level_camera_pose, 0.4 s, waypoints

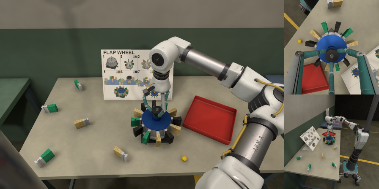R 75 593 508, 0 100 0, -27 0 96, 42, tips 0 -27 199, 24 13 199, -24 14 199. Base. Camera 752, 1 69 72, 100 -1 0
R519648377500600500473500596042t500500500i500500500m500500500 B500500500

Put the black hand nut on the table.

R519647377500600500446500584027t500518495i477486492m523488492
